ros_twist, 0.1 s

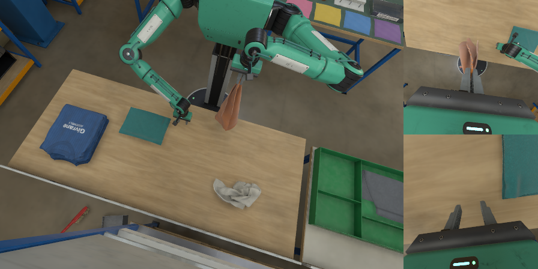R 482 -130 890, 0 0 -100, 0 -100 0, 43. L 452 121 1402, 0 0 -100, 1 -100 0, 3. Base. Camera 1034 64 2123, -38 -4 -93, -28 96 8

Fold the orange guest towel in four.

right_twist: {linear: {x: 0.000, y: 0.000, z: 0.000}, angular: {x: 0.00, y: 0.00, z: 0.00}}
right_gripper: {position: 0.043}
left_twist: {linear: {x: 0.000, y: 0.000, z: 0.000}, angular: {x: 0.00, y: 0.00, z: 0.00}}
left_gripper: {position: 0.006}
cmd_vel: {linear: {x: 0.000, y: 0.000}, angular: {z: 0.00}}
